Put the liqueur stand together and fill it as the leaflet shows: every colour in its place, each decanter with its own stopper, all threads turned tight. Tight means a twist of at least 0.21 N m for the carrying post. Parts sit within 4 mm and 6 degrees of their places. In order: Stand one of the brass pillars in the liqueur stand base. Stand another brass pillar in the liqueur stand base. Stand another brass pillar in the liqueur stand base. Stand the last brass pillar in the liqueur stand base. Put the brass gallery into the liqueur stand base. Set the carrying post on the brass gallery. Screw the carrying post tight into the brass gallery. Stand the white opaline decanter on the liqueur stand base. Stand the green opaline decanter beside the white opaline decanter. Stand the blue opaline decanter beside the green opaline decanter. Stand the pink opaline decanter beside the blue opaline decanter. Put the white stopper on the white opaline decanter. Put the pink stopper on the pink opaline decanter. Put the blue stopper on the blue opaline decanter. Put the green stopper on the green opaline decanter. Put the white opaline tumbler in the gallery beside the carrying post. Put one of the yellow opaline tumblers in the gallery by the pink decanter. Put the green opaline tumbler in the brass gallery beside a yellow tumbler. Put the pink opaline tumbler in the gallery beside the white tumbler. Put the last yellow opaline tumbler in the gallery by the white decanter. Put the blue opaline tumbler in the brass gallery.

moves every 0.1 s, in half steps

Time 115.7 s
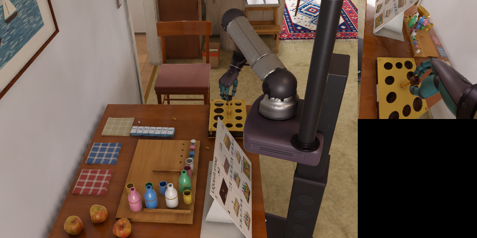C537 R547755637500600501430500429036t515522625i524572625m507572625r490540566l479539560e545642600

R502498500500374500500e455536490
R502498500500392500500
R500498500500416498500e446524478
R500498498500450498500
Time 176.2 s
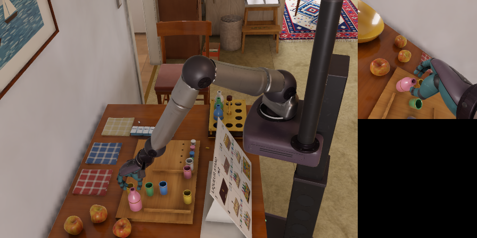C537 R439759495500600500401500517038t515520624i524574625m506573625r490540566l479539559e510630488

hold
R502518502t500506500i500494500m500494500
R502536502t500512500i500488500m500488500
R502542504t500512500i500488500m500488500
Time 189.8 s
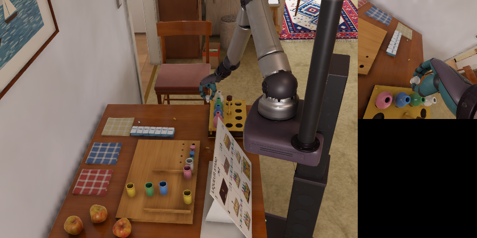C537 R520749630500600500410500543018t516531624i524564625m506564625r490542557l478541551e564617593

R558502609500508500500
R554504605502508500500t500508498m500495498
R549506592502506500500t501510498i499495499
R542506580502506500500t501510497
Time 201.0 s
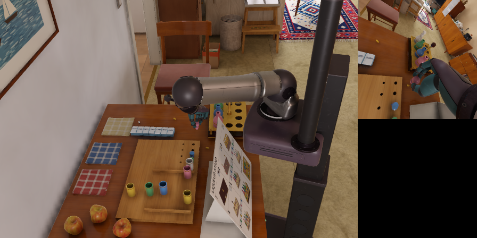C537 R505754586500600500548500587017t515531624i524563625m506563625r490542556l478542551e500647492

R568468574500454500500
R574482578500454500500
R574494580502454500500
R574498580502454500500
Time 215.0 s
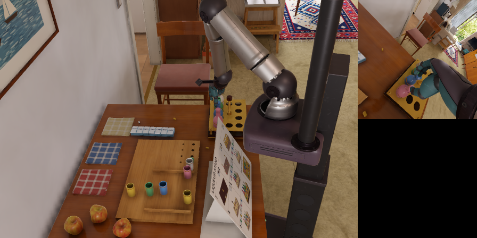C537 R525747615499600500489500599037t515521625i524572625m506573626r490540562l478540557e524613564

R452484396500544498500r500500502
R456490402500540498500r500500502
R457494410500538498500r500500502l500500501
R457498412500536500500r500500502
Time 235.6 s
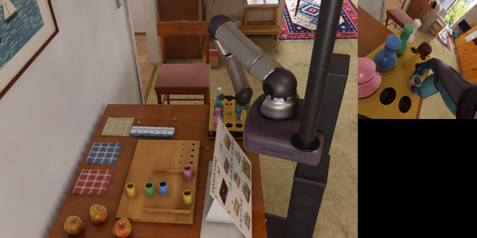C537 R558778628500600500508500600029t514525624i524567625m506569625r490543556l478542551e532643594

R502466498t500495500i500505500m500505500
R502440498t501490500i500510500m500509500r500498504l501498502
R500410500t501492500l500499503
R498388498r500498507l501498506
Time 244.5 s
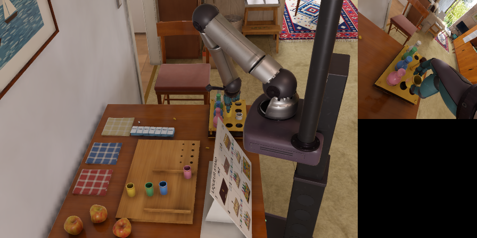C537 R543755613501600500509500600027t516526624i524567625m506568625r489543556l478542551e518622566

R512584503
R506566502
R504544500
hold
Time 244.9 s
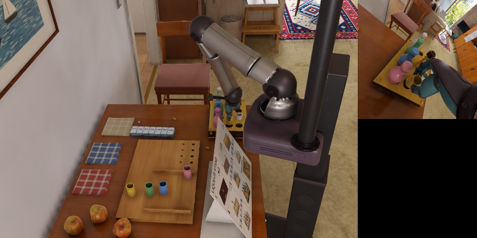C537 R544769614501600500508500600027t516526624i524567625m506568625r489543556l478542551e515635574

hold
hold
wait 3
R502502498
R502504496
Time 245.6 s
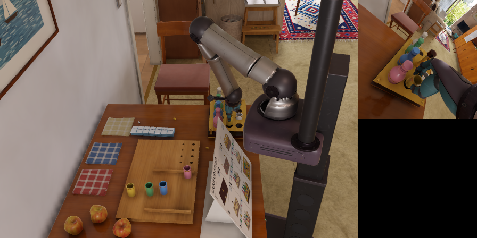C537 R544769614501600500508500600027t516526624i524567625m506568625r489543556l478542551e514636574

R502506496
R502508498
R502510498
R502510498
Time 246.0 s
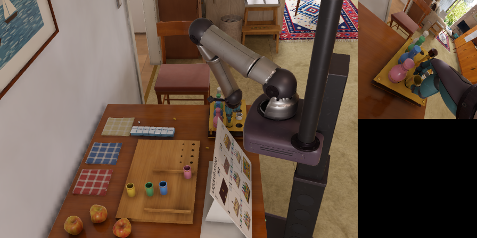C537 R545771613501600500508500600027t516526624i524567625m506568625r489543556l478542551e514638575

R502510498
R500510500
R500512500
R500512500
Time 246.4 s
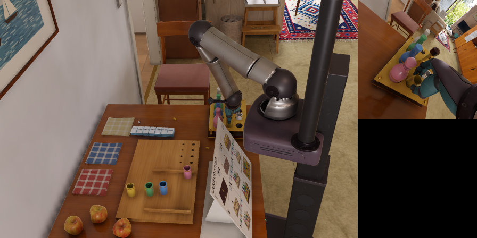C537 R544773613501600500508500600027t516526624i524567625m506568625r489543556l478542551e513640575

R502512498
R502512498
R502512500
R500510500
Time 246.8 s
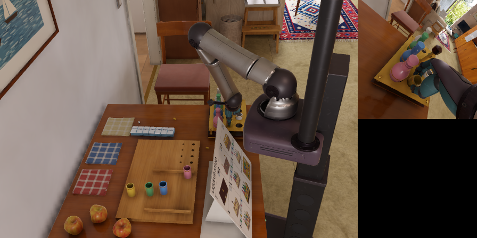C537 R545775613501600500508500600027t516526624i524567625m506568625r489543556l478542551e513643576

R502510500
R502510498
R502512498
R500512500
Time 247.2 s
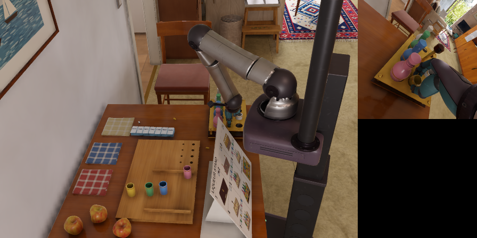C537 R545777613501600500508500600027t516526624i524567625m506568625r489543556l478542551e512645576

R500512500
R502512500
R502508498
R502498500
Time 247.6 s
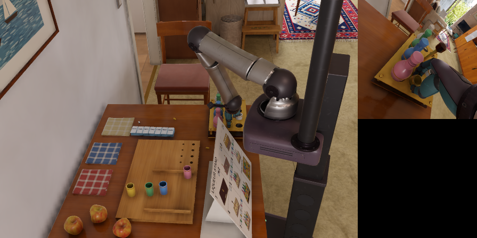C537 R544779613501600500508500600026t516526624i524567625m506568625r489543556l478542551e512647577

R502498498
hold
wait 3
R502498500t500509498
R502496500500500502500t500504500i500498500m500498500
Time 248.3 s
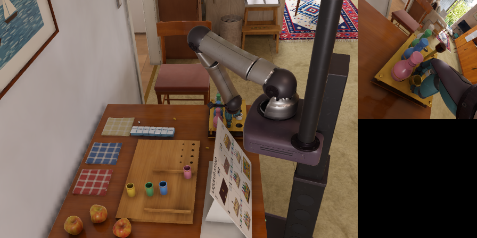C537 R544778613501600500508500600027t516526624i524567625m506568625r489543556l478542551e512646577

R502494500t500499500i500501500m500501500
R502488498t500498500i500503500m500503500
R500468498t500496500i500505500m500505500
R500442496t500490500i500510500m500509500r500499502l500499501
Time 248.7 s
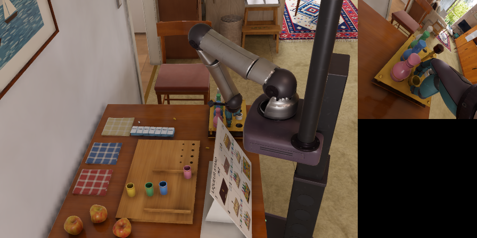C537 R544775613500600500508500600034t516523624i524571625m506572625r489543556l478542551e513644577

R494412494t500491500r500498506l501498505
R489392485500498500500r500499504l500498503
R476384470r500498506l501498505
R463386455500496500500l500500503
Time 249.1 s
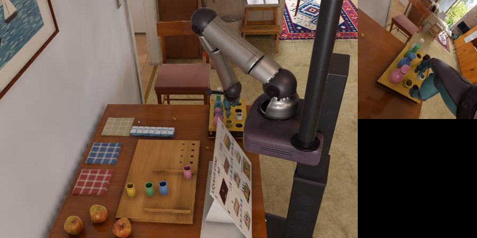C537 R542757610500600500508500600049t515515624i524578625m506578625r490541562l478539556e516626568

R445404435500496500500
R430426422500494500500r500500502l501500502
R419456409500492500500r500500502l501500501
R413476405500492500500l501500501
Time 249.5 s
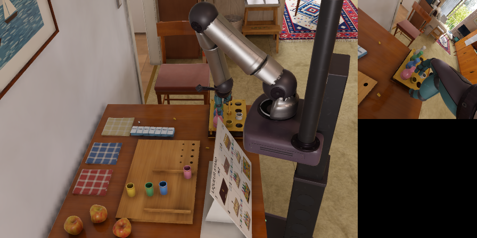C537 R529745596500600500504500600049t515514624i524578625m506579625r490540566l479540558e515612544

R412490401500492500500l500500501
R410496401500492500500
R410500401500492500500l500499501
R410500401500492500500
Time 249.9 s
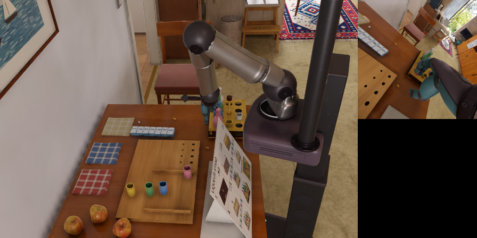C537 R513744579500600500499500600049t515514624i524578625m506579625r490540566l478539559e511615513

R410500399500492500500
R408498398500492500500e550606271
R408498398500492502500e568610303
R410498401500492500500
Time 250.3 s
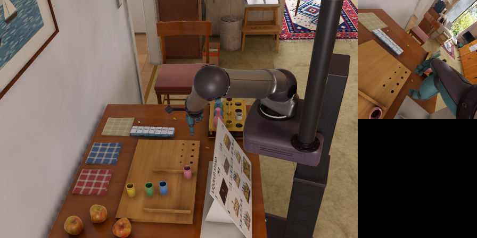C537 R497744561500600500495500600049t515514624i524578625m506579625r490540566l478539560e518631474

R410500401500492500500
R410500401500492500500
R412504401500492500500
R411506403498492500500
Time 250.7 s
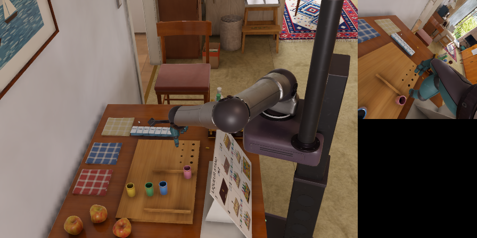C537 R483744546500600501491499600049t515514624i524578625m506579625r490540566l478539560e530646455

R411514403498492500500
R411520403498492502500e522558474
R413532405500492502500
R417544409500492502500
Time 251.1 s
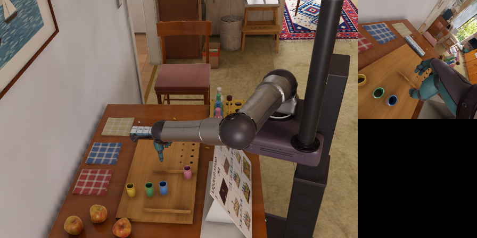C537 R465749526500600501486499599049t515514624i524578625m506579625r490540566l478539560e534657450

R426562418500492500500
R435578429
R454586448498496500500
R471586466
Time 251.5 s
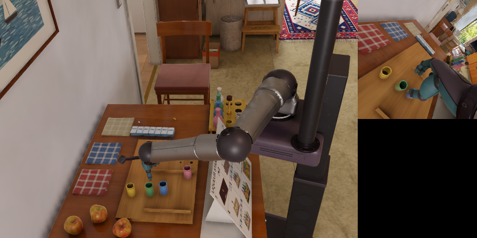C537 R455760515500600501483499599049t515514624i524578625m506579625r490540566l478539560e532669450

R485574483
R495558492e498550506
R498534498e500534504
Re504520500
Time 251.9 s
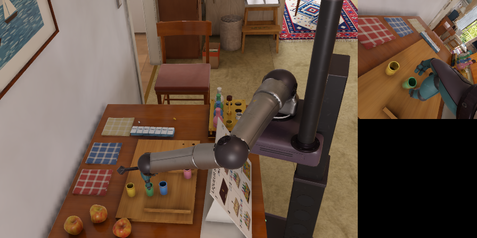C537 R452772512500600500482500598049t515514624i524578625m506579625r490540566l478539560e531678452

R502502502
hold
hold
hold
R502518500t500506500i500494500m500494500
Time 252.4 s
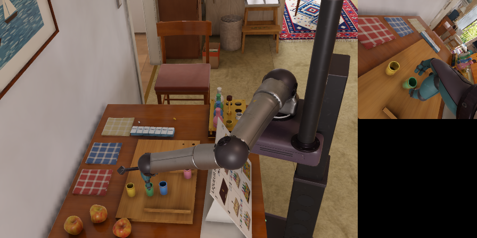C537 R452772513500600500482500598049t515514624i524578625m506579625r490540566l478539560e531679452

R502536500t500512500i500488500m500488500
R504542500t499512500
R502530502t500502500i499500500m500499500
Rt500506499i499499500m500498499r500500498l501501498
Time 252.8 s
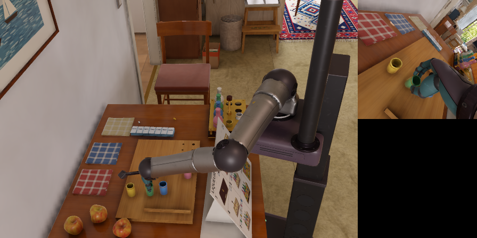C537 R452778513500600500482500598030t515524624i524568625m506569625r490540566l478539560e530682453

R502506500t501510497i499497499m500496498r500500497
Rt501511498i500494499l501501497
Rm500494499r500500497
Rr500500497l501500498
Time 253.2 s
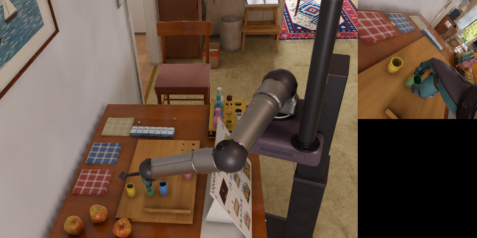C537 R452779513500600500482500598027t516526624i524568625m506569625r490540563l479540557e530683453

Rt500509498i499495499l500500498
Rr500500497l500500498
R502496502l500500498
R504476504
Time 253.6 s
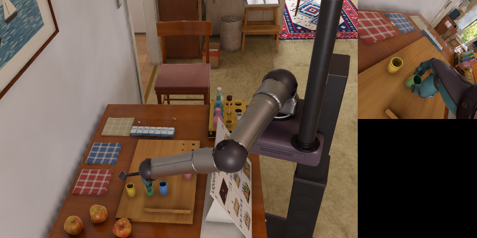C537 R452779513500600500482500598027t516526624i523568625m506568625r490540560l479540554e530683453

R507450509r500501497l500501498
R514422521500504500500t500506499i500497500m500496499l500501498
R525408538500510500500
R539408563502516500500r500501499l500501499
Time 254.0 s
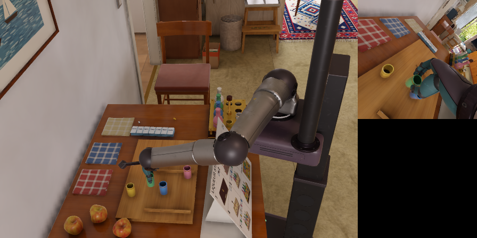C537 R454768516500600500485500599028t515526624i524568625m507569625r490541557l478541552e530674452

R552420582500520500500
R563440597500522500500e489458507
R570456604500526500500e483466513
R574468606502526500500r500501499e479476516
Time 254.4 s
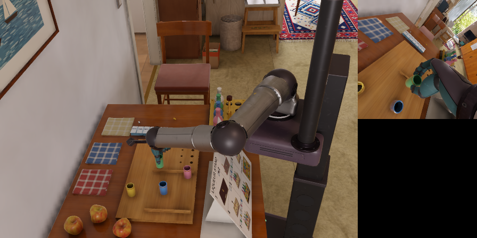C537 R464757531500600500497500600028t515526624i524568625m507568625r490542557l478542551e529665453

R576476604500526500500t500508498i499496499m500494498e470474524
R580484605500526500500
R584490603500528500500
R588494601500528500500
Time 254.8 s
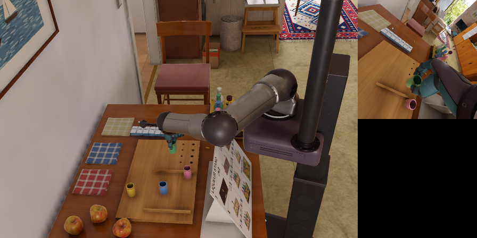C537 R479753552499600500516500599027t515525624i523567625m507568625r490542556l478542551e522660458

R590496599500526500500
R591498597500526500500e452494550
R593498596502526500500e452496554
R595498592502528500500e451496558
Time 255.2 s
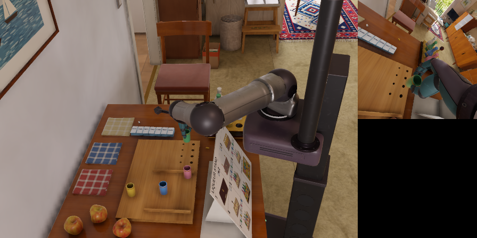C537 R495753569499600500531500595027t515525624i523567625m507568625r490542556l478542551e514658467

R599498590500528500500e446488572
R601498588500528498500e446488580
R604498586500526498500e447486590
R604500582500526500500e450488598
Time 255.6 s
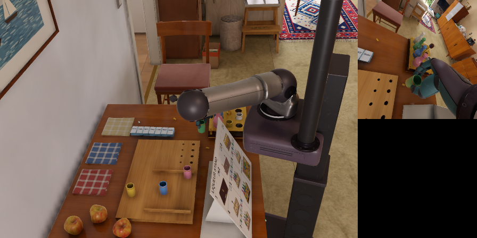C537 R512753584500600500547500588027t515525624i523567625m507568625r490542556l478542551e504655481

R606502579500526500500e453486609
R610504577500528500500e456488619
R610506575502528500500
R613512571502528500500
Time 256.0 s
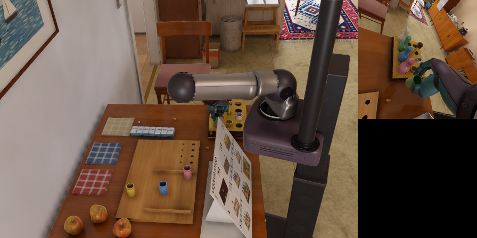C537 R528754596500600500559500581027t515525624i523567625m507568625r490542556l478542551e496652501

R611516569502526500500t501509498i500496499
R611526565500526500500t500508499m499495499
R606534561500524500500t501509498e496502650
R590544549500520500500t501511498m499494498
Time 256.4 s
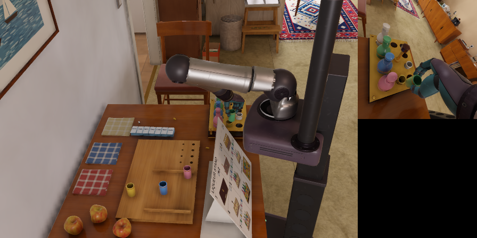C537 R549759609499600500572500569027t516525624i524567625m506568625r490542556l478542551e493650528

R571552536500516500500t501512497i499495499
R547554520
R525548510500506500500r500501500
R512530503
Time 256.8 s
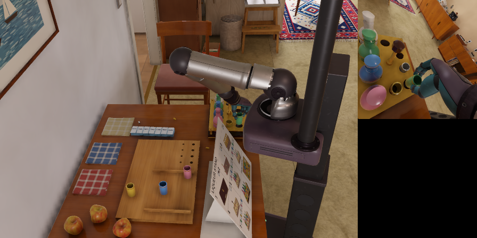C537 R557768613500600500576500565027t516526624i523567625m506568625r490543556l478542551e495653547

R504514500
hold
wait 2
R502500498
R502504498
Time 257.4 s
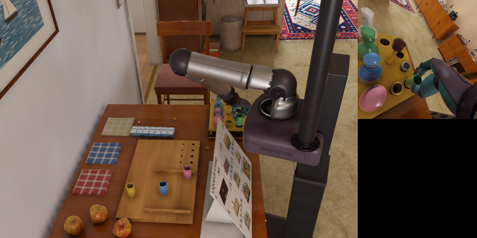C537 R557769613500600500576500565027t516526624i523567625m506568625r490543556l478542551e495654548

R504506498t499511498
R504510498
R502510498
R502512498
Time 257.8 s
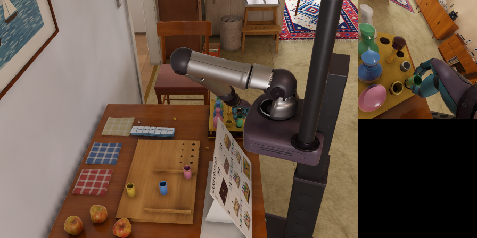C537 R557771612500600500576500565027t515526624i523567625m506568625r490543556l478542551e496654549

R502510500
R502512500
R502512500t501510498i500496499
R502512498
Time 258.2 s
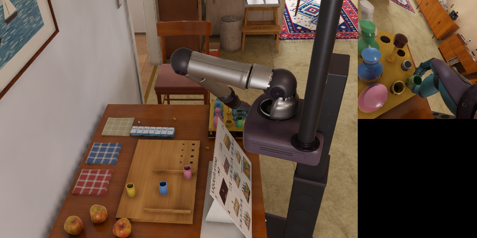C537 R557772612500600500576500565027t515526624i523567625m506568625r490543556l478542551e496655551

R502510500
R502512500
R502512500
R502512498
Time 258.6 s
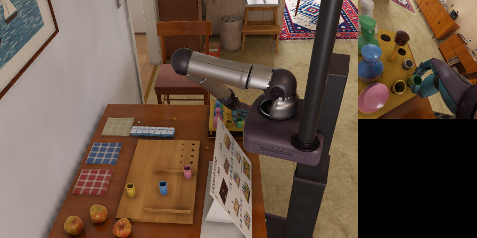C537 R557775612500600500576500565027t515526625i524567625m506568625r490543556l478542551e497656552

R502512498
R504512500e508496523
R504512500e515488533
R502512500e521482542
